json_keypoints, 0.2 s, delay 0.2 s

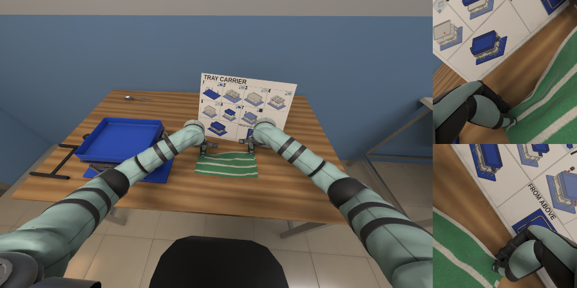R 556 -124 14, -26 0 -97, 97 0 -26, 0, tips 13 26 104, 18 37 104, 4 38 105. L 529 99 16, -26 -1 -97, -97 0 26, 0, tips 12 -30 106, 17 -43 106, 1 -42 107. Base. Head 4 44. Camera 140 6 582, 62 5 -78, 7 -100 -1
{"right": {"points": [587.2, -124.4, 129.8, 546.2, -124.3, 16.6, 565.5, -124.2, 11.4], "thumb": [12.6, 25.9, 103.9], "index": [17.6, 37.4, 103.8], "middle": [4.3, 37.6, 105.2]}, "left": {"points": [560.2, 100.2, 131.5, 519.1, 99.1, 18.3, 538.4, 99.1, 13.1], "thumb": [11.9, -29.8, 106.1], "index": [17.3, -42.9, 105.7], "middle": [1.3, -41.5, 106.9]}, "base": [0.0, 0.0, 0.000], "head": [0.071, 0.769]}

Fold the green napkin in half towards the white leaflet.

{"right": {"points": [590.7, -124.2, 129.0, 538.0, -124.1, 18.8, 581.5, -123.9, 7.3], "thumb": [12.6, 21.1, 104.6], "index": [18.0, 58.4, 105.7], "middle": [3.6, 58.5, 105.5]}, "left": {"points": [564.0, 100.1, 129.9, 507.4, 98.9, 20.8, 558.4, 99.1, 7.1], "thumb": [12.8, -15.8, 104.2], "index": [17.9, -63.5, 105.0], "middle": [3.3, -60.6, 105.2]}, "head": [0.068, 0.769]}
